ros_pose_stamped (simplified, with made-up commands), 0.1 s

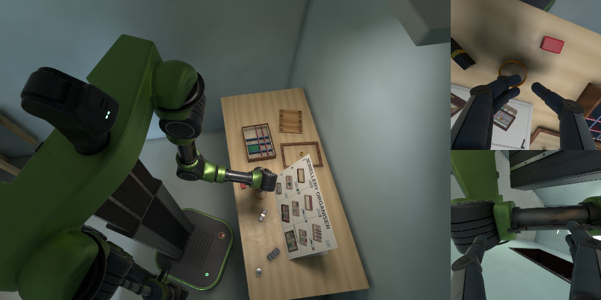R 66 -219 1421, -76 9 64, -63 8 -77, 126, tips 0 -75 146, 12 74 147, -12 74 147. L 306 355 873, 0 1 -100, -66 75 0, 17, tips 0 18 145, 12 -16 147, -12 -16 147. Base. Camera 374 -135 2184, -21 42 -88, 93 36 -4
right_pose: {position: {x: 0.0664, y: -0.2192, z: 1.4213}, orientation: {x: -0.317, y: -0.283, z: 0.599, w: 0.679}}
right_gripper: {position: 0.1261}
right_thumb: {thumb_x: 0.0000, thumb_y: -0.0748, thumb_z: 0.1456}
right_index: {index_x: 0.0115, index_y: 0.0736, index_z: 0.1467}
right_middle: {middle_x: -0.0115, middle_y: 0.0736, middle_z: 0.1467}
left_pose: {position: {x: 0.3060, y: 0.3550, z: 0.8731}, orientation: {x: -0.350, y: 0.937, z: 0.003, w: 0.002}}
left_gripper: {position: 0.0171}
left_thumb: {thumb_x: 0.0000, thumb_y: 0.0178, thumb_z: 0.1453}
left_index: {index_x: 0.0115, index_y: -0.0162, index_z: 0.1466}
left_middle: {middle_x: -0.0115, middle_y: -0.0165, middle_z: 0.1468}
base: {forward: 0.0000, left: 0.0000, turn_left: 0.000}

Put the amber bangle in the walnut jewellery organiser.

right_pose: {position: {x: 0.0662, y: -0.2191, z: 1.4213}, orientation: {x: -0.318, y: -0.283, z: 0.599, w: 0.679}}
left_pose: {position: {x: 0.3070, y: 0.3533, z: 0.8638}, orientation: {x: -0.351, y: 0.936, z: -0.001, w: 0.001}}
left_thumb: {thumb_x: 0.0000, thumb_y: 0.0180, thumb_z: 0.1453}
left_index: {index_x: 0.0115, index_y: -0.0162, index_z: 0.1461}
left_middle: {middle_x: -0.0115, middle_y: -0.0163, middle_z: 0.1468}
base: {forward: 0.0002, left: 0.0001, turn_left: 0.000}
